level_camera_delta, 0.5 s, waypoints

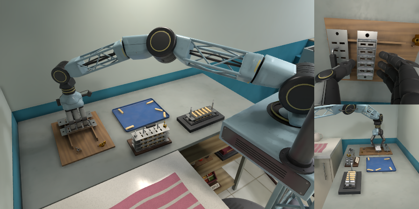R -406 694 873, 1 100 0, 50 0 -87, 64, tips 0 -45 176, 30 43 178, 0 43 178, -30 43 178. Base. Camera 1590, 1 56 83, 100 -1 0

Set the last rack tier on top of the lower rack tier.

R500526502500500500501t500500500i500501500m500501500r500501500 B500500500
